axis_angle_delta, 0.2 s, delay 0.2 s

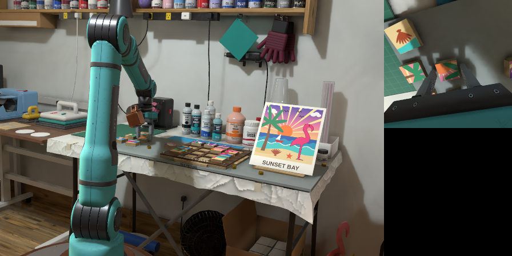R 478 423 40, 0 0 -100, 42 -91 0, 58. Camera -438 -1140 440, 60 78 -19, 80 -60 5

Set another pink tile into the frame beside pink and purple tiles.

position: 0.0 0.0 -0.4; rotation: 0.93 -0.36 0.00 0.4; gripper: 3.8
